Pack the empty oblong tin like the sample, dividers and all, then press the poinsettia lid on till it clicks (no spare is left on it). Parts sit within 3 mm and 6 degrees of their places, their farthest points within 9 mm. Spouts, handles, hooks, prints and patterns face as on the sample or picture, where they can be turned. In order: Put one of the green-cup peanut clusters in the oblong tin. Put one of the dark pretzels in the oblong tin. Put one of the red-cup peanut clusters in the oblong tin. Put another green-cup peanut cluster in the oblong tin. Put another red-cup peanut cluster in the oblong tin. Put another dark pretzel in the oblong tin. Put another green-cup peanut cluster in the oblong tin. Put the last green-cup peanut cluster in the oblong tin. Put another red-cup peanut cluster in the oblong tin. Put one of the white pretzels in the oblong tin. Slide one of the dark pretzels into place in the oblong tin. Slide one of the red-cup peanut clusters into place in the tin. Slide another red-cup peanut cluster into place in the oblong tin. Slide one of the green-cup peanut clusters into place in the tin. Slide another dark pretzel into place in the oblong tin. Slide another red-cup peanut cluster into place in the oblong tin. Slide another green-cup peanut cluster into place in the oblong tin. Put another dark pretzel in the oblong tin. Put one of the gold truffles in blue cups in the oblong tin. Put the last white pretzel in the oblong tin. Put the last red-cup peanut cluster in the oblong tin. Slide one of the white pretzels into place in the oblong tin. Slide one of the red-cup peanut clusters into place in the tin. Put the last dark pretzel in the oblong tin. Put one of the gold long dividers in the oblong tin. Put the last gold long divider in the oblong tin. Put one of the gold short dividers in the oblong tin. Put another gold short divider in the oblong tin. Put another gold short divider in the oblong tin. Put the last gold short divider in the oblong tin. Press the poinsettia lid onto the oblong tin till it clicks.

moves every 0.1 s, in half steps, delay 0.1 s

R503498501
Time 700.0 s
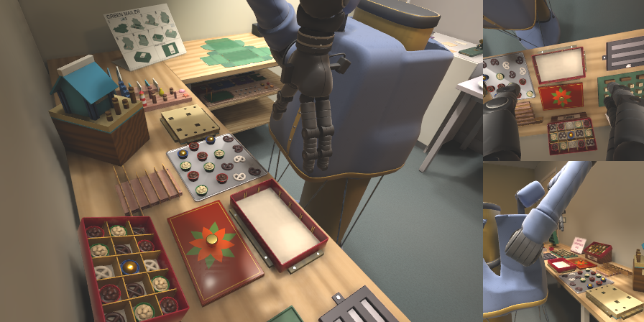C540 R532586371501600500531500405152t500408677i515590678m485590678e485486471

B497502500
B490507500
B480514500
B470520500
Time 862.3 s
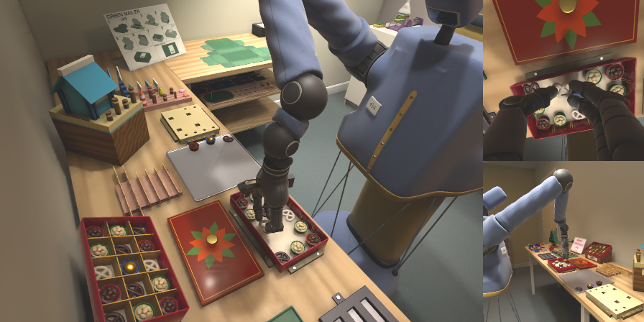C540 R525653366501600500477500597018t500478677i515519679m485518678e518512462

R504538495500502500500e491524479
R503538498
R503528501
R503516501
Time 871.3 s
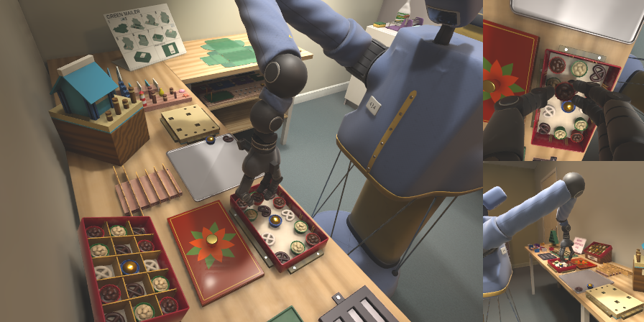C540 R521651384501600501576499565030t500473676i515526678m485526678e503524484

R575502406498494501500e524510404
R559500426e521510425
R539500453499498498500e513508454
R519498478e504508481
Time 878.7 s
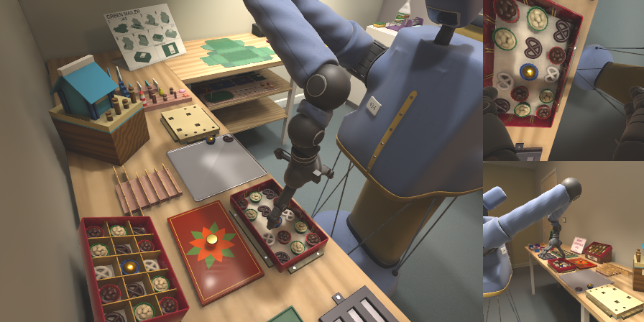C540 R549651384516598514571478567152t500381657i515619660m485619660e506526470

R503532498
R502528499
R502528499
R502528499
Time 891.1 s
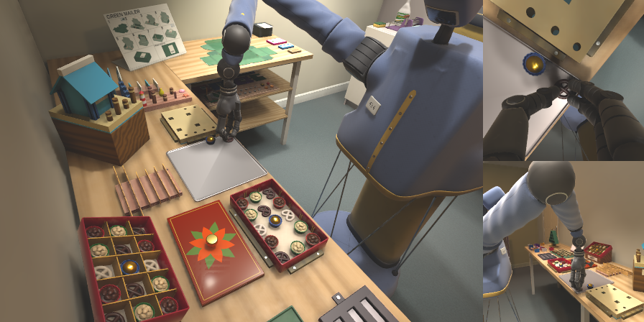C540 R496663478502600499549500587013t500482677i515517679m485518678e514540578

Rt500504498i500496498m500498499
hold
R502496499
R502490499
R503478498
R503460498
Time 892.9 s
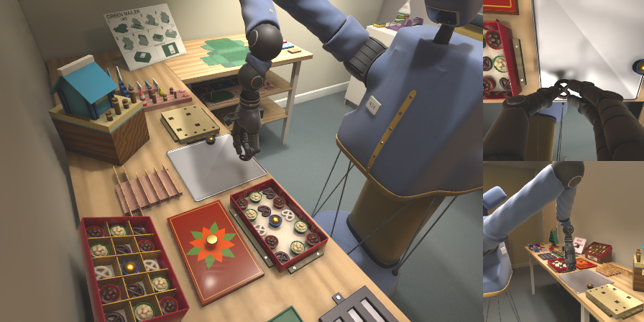C540 R512650436500600501455499589013t500482677i515517679m485518678e506520531

R552502374498416501500e499488370
R552502374497416499500e509488373
R552502374499416498500e515490372
R551500372499416498500e522492372
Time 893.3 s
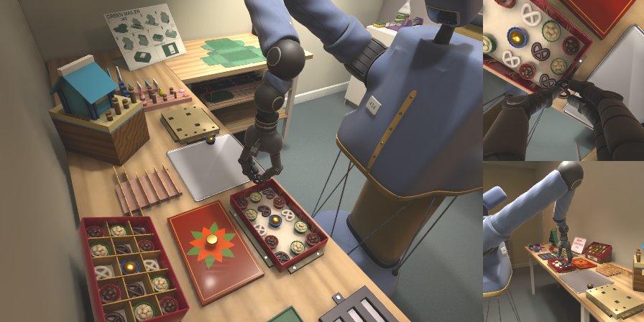C540 R523651407500600501408500540013t500482677i515517679m485518678e506516502

R551500372499416498500
R550502378497418499500
R549502383498420501500
R541500405498436501500
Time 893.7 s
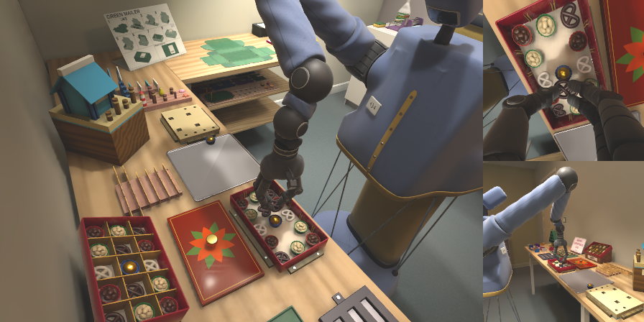C540 R532652383501600502401501488013t500482677i515517679m485518678e512514474

R527500438497458499500
R512498471497480499500
R503498491
R502498499500498500500
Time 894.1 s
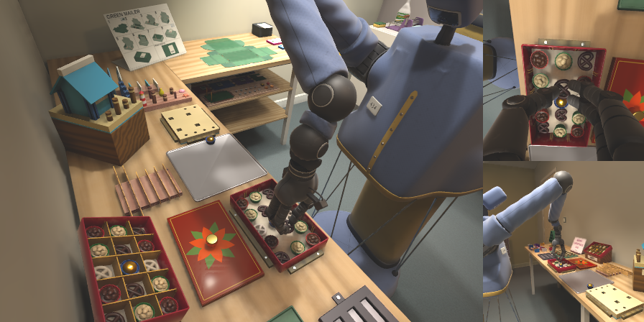C540 R538652366500600501414501449013t500482677i515517679m485518678e518514460

hold
hold
hold
hold
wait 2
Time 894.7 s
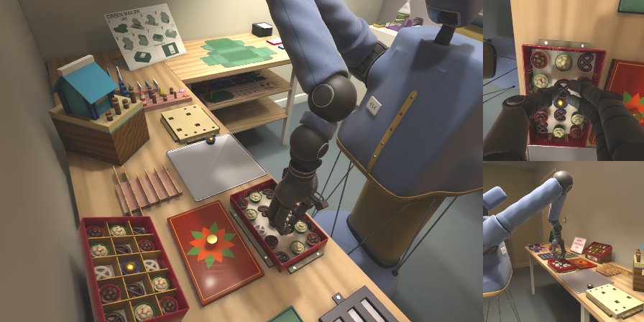C540 R538652366500600501414501448013t500482677i515517679m485518678e518514460

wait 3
R504500500500504500500
R503504498500508500500
R503516498500508500500
R501528497500506500500e491518489
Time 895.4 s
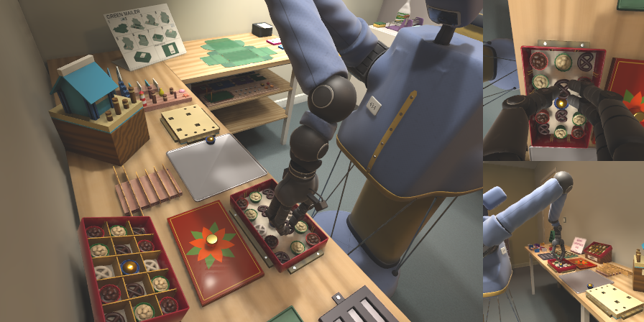C540 R538653366501600501413501451013t500482677i515517679m485518678e518514460

R502538499
R502538499
R502530499
R502516499
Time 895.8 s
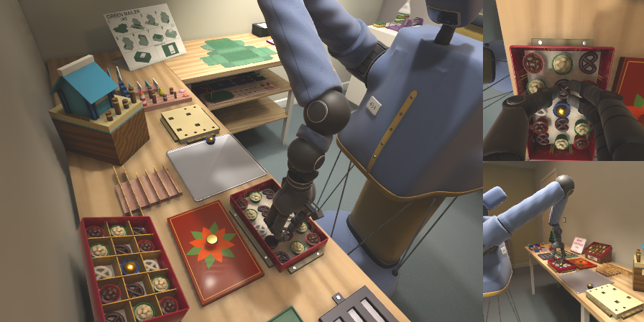C540 R538661366501600501412501453013t500482677i515517679m485518678e516518457

R502506499
hold
hold
hold
Ri500497498
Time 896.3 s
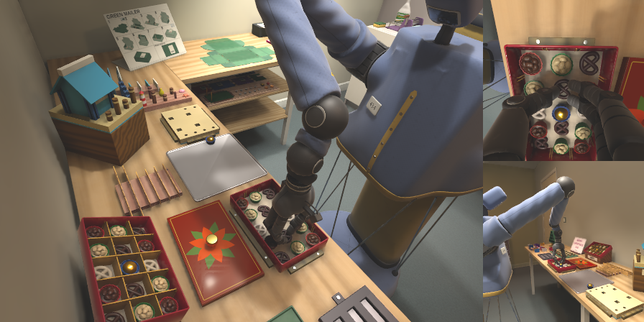C540 R538663366501600501412501453013t500482677i515517679m485518678e515520456

Rt500500499i500499499m500500499
Rt500497500i500502500m500502500
Rt500496500i500503500m500503500
hold
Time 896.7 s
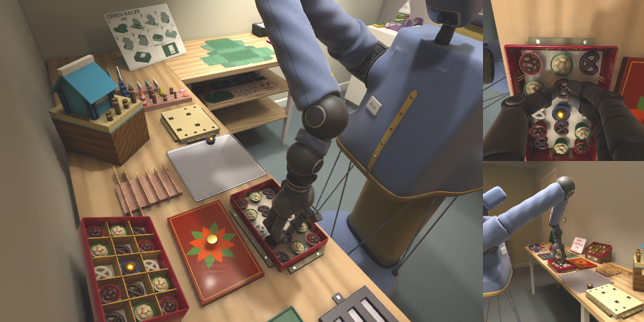C540 R538663365501600501412501453015t500481677i515518678m485518678e515520456

hold
hold
R503496501
R503484501
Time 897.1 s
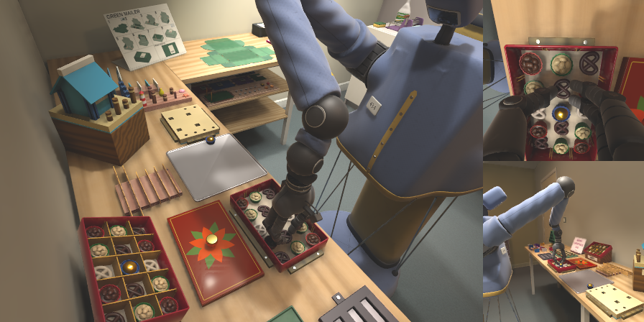C540 R538663365501600501412501453020t500478677i515520678m485521678e515520456

R502466499
R500448500500502500500
R498440501500504500500
R478448507500518500500
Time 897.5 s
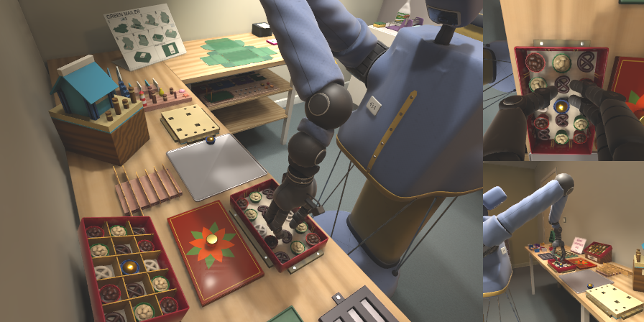C540 R538655366501600501411501454020t500478677i515520678m485521678e516516459

R448470512498538501500
R418492520498560501500
R398502526501576502500
R388502529501584502500e465530542
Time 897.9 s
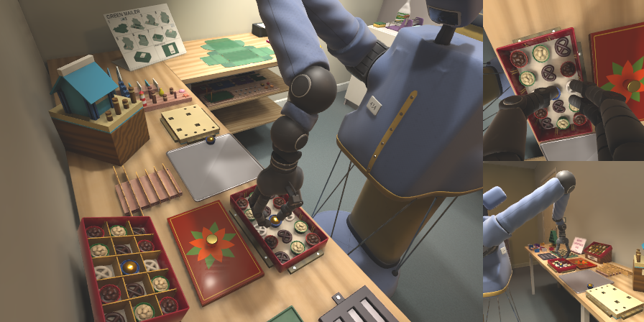C540 R525650369500600500401500484020t500478677i515520678m485521678e514516467

R385500531499586503500
R385500531500586504500
R384502530502586503500
R385504529502586503500
